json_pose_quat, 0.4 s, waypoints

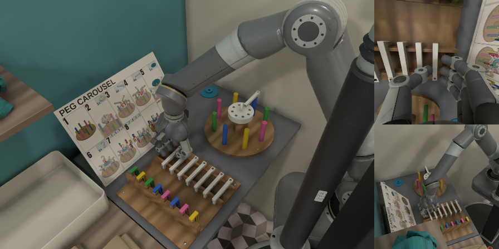R 241 527 50, 5 9 -99, 45 89 10, 18, tips 0 -22 176, 30 19 178, 0 19 178, -30 19 178. Base. Camera -388 292 847, 68 20 -71, 24 -97 -4
{"arm": {"position": [0.241, 0.527, 0.050], "rotation": [0.012, 0.230, 0.972, 0.049], "gripper": 0.018, "thumb": [0.000, -0.022, 0.176], "index": [0.030, 0.019, 0.178], "middle": [0.000, 0.019, 0.178], "ring": [-0.030, 0.019, 0.178]}, "base": [0.000, 0.000, 0.000]}

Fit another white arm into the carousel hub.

{"arm": {"position": [0.243, 0.531, 0.045], "rotation": [0.013, 0.231, 0.972, 0.051]}, "base": [0.000, 0.000, 0.001]}
